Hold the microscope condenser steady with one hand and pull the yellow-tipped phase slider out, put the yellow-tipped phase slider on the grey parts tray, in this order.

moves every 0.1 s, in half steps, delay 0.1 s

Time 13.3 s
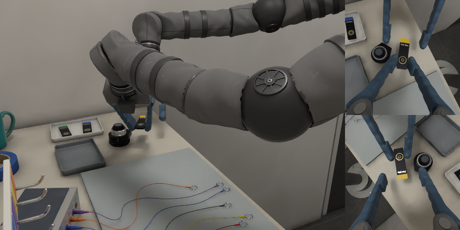C522 R479590466494585447401500512080e567528503 L478589453508581558599500487023e534541358

R500496500 L498498498
R502482502 L487492494500496500500
R504462501 L474486485498490500500
R515438504 L454482474496480499500
R531418504 L441484466494472499500
R554408509e538514584 L425490458492464499500
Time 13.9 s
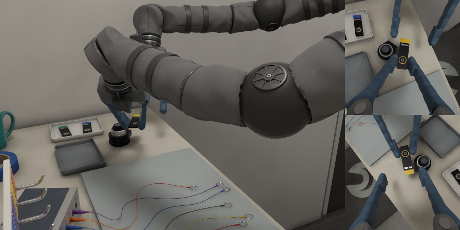C522 R481581466493585448401500512080e569528510 L472586450503582557600499496023e533538358

R572408510e545518589 L419496455492458499500
R578422511 L412502452492454499500
R574438510 L412510450490452499500
R560456508 L412518450490452499500
R543470506 L416524451490454499500
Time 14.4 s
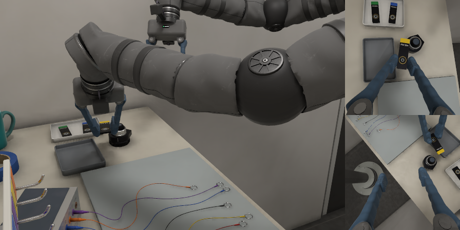C522 R494566469492585448401499513080e577531524 L456587441489585551597498524023e531535358

R527484502 L427530458490458499500
L441530466492464501500
L460530477494474501500
R500500500 L474528485496480501500
L487518492
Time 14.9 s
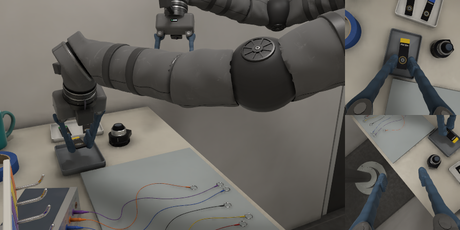C522 R499563469493585447401500512080e580531528 L443593433477588542587499548023e530532363

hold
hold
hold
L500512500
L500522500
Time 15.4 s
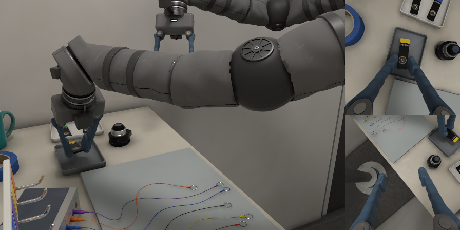C522 R499563469494585447401500512080e579531528 L442594433476588541586500552023e530532364

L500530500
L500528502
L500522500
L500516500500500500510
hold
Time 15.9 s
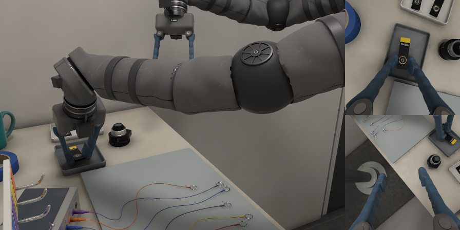C522 R499563469494585447401500512080e579531528 L442600433476588541586500552023e531534366

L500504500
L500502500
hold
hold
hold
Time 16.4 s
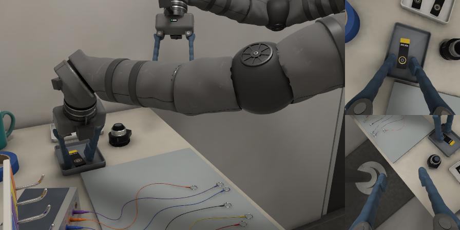C522 R499563469494585447401500512080e579531528 L442600433476588541586500552034e531534367

hold
L500484500
L502466500500500500540
L508436497500500500540
L515414494500500500540e491474451
L529394488500500500540e493468432
L540388482500500500525
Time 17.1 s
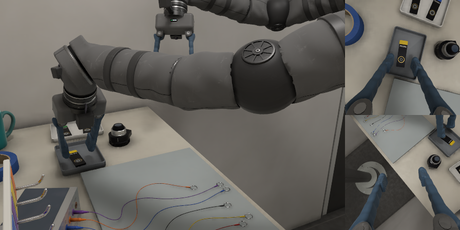C522 R499563469494585447401500512080e579531528 L443592432476588541586500552055e530532362

L550396479
L552414481
L546438483
L537458487
L521476491
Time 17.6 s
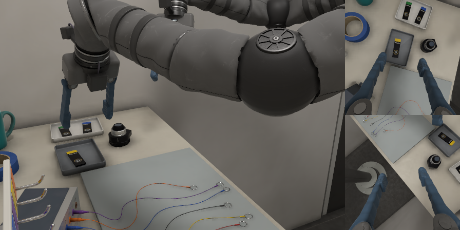C522 R499563469493585447401500512080e579531528 L452572429475588540585501552080e530527347

L510490497
hold
hold
hold
hold
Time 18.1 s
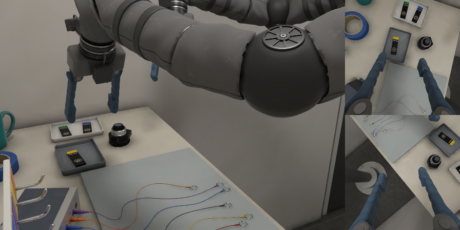C522 R499563469494585447401500512080e579531528 L455569428476588541586500552080e530526344

hold
hold
hold
hold
hold
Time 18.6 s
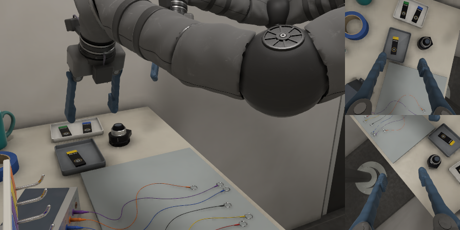C522 R499563469494585447401500512080e579531528 L455569428476588541586500552080e530526344

done
